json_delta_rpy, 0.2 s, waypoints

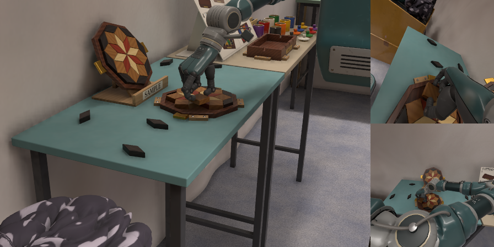R 423 -82 38, -2 0 -100, 41 91 0, 20, tips 17 22 107, 17 70 108, 7 45 62, -11 42 56, -22 42 51. Base. Camera -24 1041 479, 37 -85 -39, -92 -40 1

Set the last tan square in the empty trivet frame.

{"arm": {"position": {"x": 0.8, "y": 0.4, "z": 0.3}, "rotation": {"roll": -0.1, "pitch": 0.0, "yaw": -0.2}, "grip": 0.05, "thumb": {"thumb_x": -0.1, "thumb_y": 5.5, "thumb_z": -2.2}, "index": {"index_x": 1.1, "index_y": -6.2, "index_z": -2.9}, "middle": {"middle_x": 0.0, "middle_y": -0.8, "middle_z": 0.5}, "ring": {"ring_x": -0.2, "ring_y": 0.1, "ring_z": -0.4}, "little": {"little_x": 0.7, "little_y": -0.8, "little_z": -0.4}}, "base": {"forward": -0.7, "left": -0.4, "turn_left": 0.0}}
